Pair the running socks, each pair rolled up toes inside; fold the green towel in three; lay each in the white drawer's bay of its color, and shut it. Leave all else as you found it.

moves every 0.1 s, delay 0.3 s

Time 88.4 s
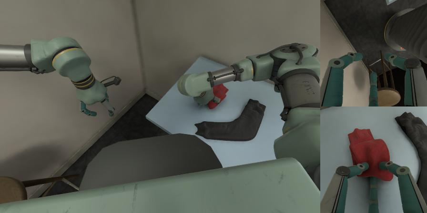C556 R562627350560575530506533406027t500479647i519511647m481511647e592557328 L442606322500600500586500448060t500538647i533481647m467481647e380531294 E492556

R503502500
Ri489495495
R502500500
R501500499
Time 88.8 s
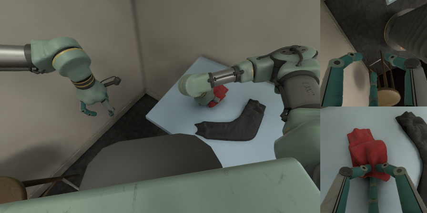C556 R563628350560575530506533406011t500486644i512506643m488506643e593558327 L442606322499600500586500448060t500538647i533481647m467481647e380531294 E492556

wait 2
R501498499500499501500
R503490501497498506500
R506480504494495511500
R510473508491494516500
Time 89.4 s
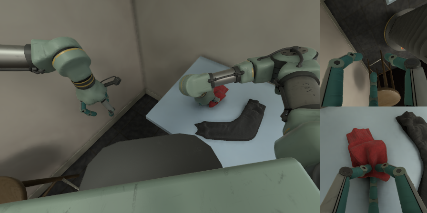C556 R563628350560575530506533406011t500486644i512505644m488506643e593559327 L442606322500600500586500448060t500538647i533481647m467481647e380531294 E492556

R513470511490492518500
R515472513490492519500t500508497
R517474515489492519500
R518477518489492518500m512494494
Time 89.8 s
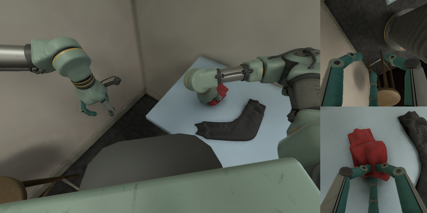C556 R564624351552581528506529404010t500486644i512505644m488506644e600558323 L442606322500600500586500448060t500538647i533481647m467481647e380531294 E492556

R519480519488491518500t500508496i489495494
R520484521488491518500
R521487521488491518500t500509496
R522491522487492517500
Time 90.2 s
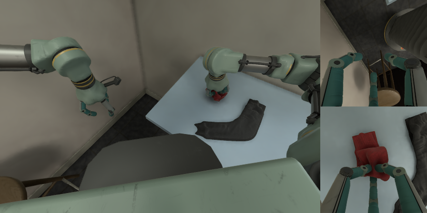C556 R568617356533592521509519402010t500487644i511505644m488506644e612557314 L442606322499600500586500448060t500538647i533481647m467481647e380531294 E492556

R522494522487492517500m513493493
R522498522487492516500i489494494
R521502521487491516500
R519506520486491516500
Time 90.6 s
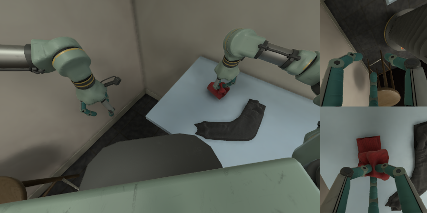C556 R574613362514599510515508401010t500488644i511506644m488507644e618557308 L442606322499600500586500448060t500538647i533481647m467481647e380531294 E492556

R518509519486491516500
R516512517485492515500i489494494
R514515515485492515500
R512518512485492514500
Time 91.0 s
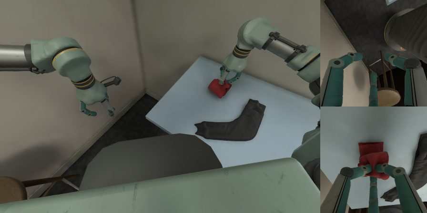C556 R580614368496600496523497403009t500488645i511505644m488506644e617559309 L442606322499600500586500448060t500538647i533481647m467481647e380531294 E492556

R510519510485492513500
R506515506489494510500
R503509502
hold
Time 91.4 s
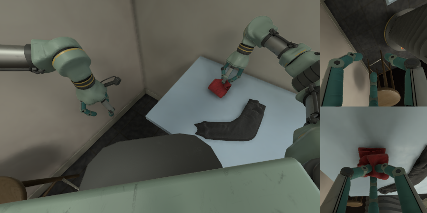C556 R584618373481596479532486406009t500488645i510505644m488506645e609561316 L442606322499600500586500448060t500538647i533481647m467481647e380531294 E492556

R500500497499500501500
hold
R499498498
hold
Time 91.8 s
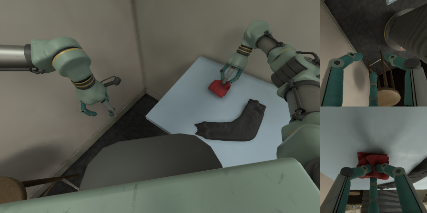C556 R586622375474591469539480410009t500488645i510505644m488506645e600563322 L442606322499600500586500448060t500538647i533481647m467481647e380531293 E492556

hold
hold
Rt500505497i493497496m509495495
Rt500491501i506504501m496503500
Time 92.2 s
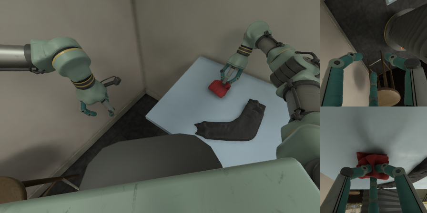C556 R586623375474591468539480410009t500488645i510505644m488506645e599563323 L442606322499600500586500448060t500538647i533481647m467481647e380531294 E492556

Rt500478502i519512503m482511502
Rt500475502i522514503m479513502
Rt500481501i520512502m480512502
Rt500491500i510506500m490506500
Ri504502500
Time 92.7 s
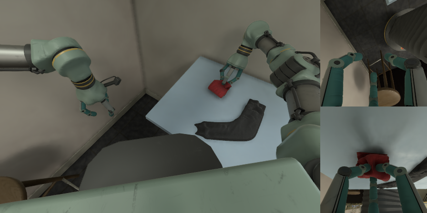C556 R586622375474591468539480410022t500479646i516509645m484509645e599563323 L442606322499600500586500448060t500538647i533481647m467481647e380531294 E492556

hold
R499494498502500498500
R499488498506500495500
R498479497511500491500
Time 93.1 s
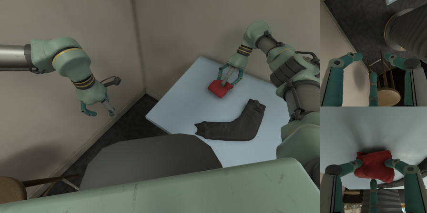C556 R586622375474591468539480410063t500461647i534519646m466520646e599563323 L442606322499600500586500448060t500538647i533481647m467481647e380531294 E492556

R497470495516500487500m501500500
R493464493519500485500
R489462490521500484500
R484463487522500483500
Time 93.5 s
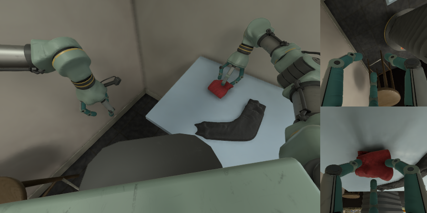C556 R586619375479594474538483409063t500460647i534520647m466520646e603562320 L442606322499600500586500448060t500538647i533481647m467481647e380531294 E492556

R480466485522500483500
R479471484520500485500
R481476486516500487500
R486484489511500491500
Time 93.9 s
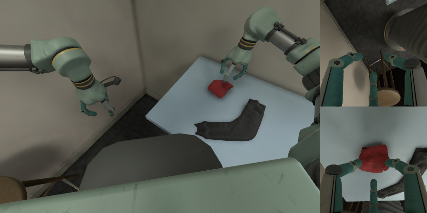C556 R584609373496600495536497407062t500460647i534520647m466520646e614558312 L442606322499600500586500448060t500538647i533481647m467481647e380531294 E492556

R491490493
R496495496503500498500
hold
hold
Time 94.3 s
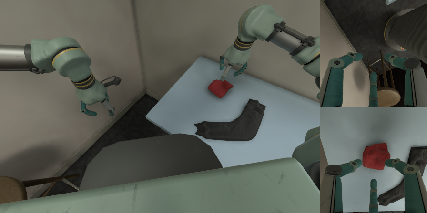C556 R579602370510599512536508407062t500460647i534520647m466520646e618554309 L442606322499600500586500448060t500538647i533481647m467481647e380531294 E492556

hold
hold
B496497500
B484490501
B470481502
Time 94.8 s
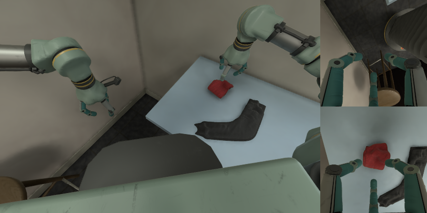C556 R578602370511598514536509407062t500460647i534520647m466520646e618553309 L442606322499600500586500448060t500538647i533481647m467481647e380531294 E492556

B460475502
B457473502
B462476501
B475484501
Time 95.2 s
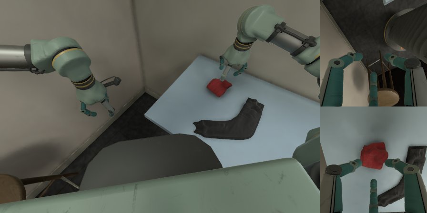C556 R579602368511599513536508407062t500460647i534520647m466520646e620553306 L443607320500600499586499448060t500538647i533481647m467481647e382531291 E492556

B489491500
B493488501
B487476501
B478463502
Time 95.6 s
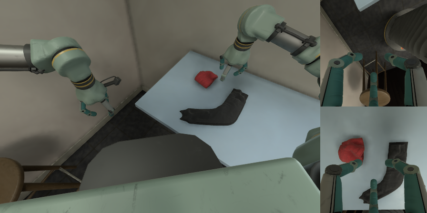C555 R578601371510598514536510407062t500460646i534520647m466520646e616554312 L441605323499600501585502448060t500538647i533481647m467481647e377531297 E492556

Rt500501500 B473456501
B474458501
B480468501
B490484501
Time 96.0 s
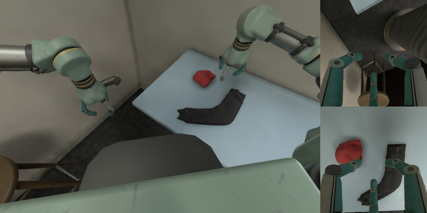C556 R579602368512599513536508407062t500460646i534520647m466520646e622553306 L444608321501600499586499448060t500538647i533481647m467481647e384531291 E492556

hold
hold
hold
hold
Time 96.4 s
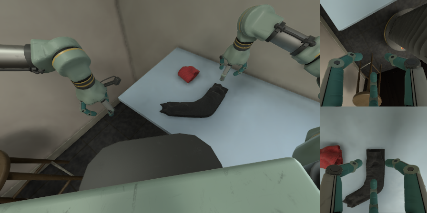C556 R576602371509599514536510407062t500461647i534520647m466520646e613554312 L440605323498600500585502448060t500538647i533481647m467481647e375531296 E492556

hold
hold
hold
hold
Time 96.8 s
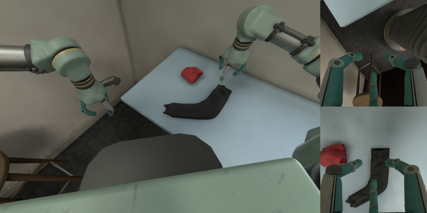C556 R579602369511598513536508407062t500461647i534520647m466520646e620553308 L443607321500600500586500448060t500538647i533481647m467481647e382531293 E492556

hold
hold
hold
hold
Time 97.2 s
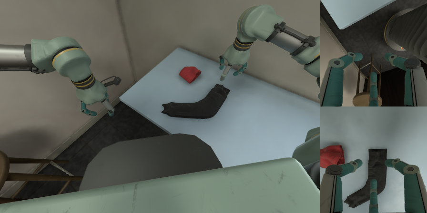C556 R578602370510599514536509407062t500461647i534520647m466520646e617554309 L442606322499600500586501448060t500538647i533481647m467481647e379531294 E492556

hold
R494499497500504500500i499500500m500499500
R488499494500509501500
R480500491500516502500t500504499i495497499m505497499
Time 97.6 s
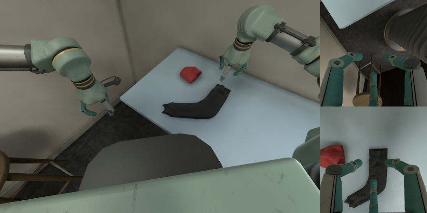C556 R578602369511599514536509407062t500461647i534520647m466520646e618553309 L442606322499600500586500448060t500538647i533481647m467481647e380531294 E492556

R474500488500521502500t500502500i499499500m502499500
R471500486501524502500t500503499i496497499m504498499
R468500485500526502500t500499500i500500501m499500500
R468500485500527503500t500500501m499500501
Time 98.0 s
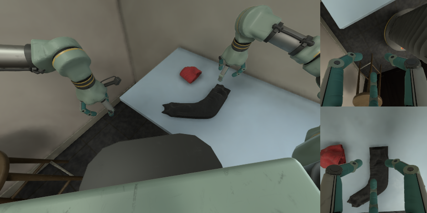C556 R576602368511599513530509405060t500462646i533519646m467519646e617553310 L442606322499600500586500448060t500538647i533481647m467481647e380531294 E492556

R468501485500527503500t500499501i500500501m499500501
R468501485500527503500t500503500i495497499m505498500
R468501485500526503500t500501500i499499500m501500500
R468500486501526503500t500501500m501500500
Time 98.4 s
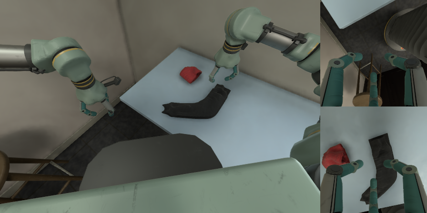C556 R567603364511599510504510401056t500463646i531518647m469518646e614551313 L442606322499600500586500448060t500538647i533481647m467481647e380531294 E492556

R469501485500527503500i500501500m501500500
R468500485500527503500t500501500i501501500m500500501
R469501485500527502500i499499500m501500500
R468501485500527502500t500504499i495497499m505497499
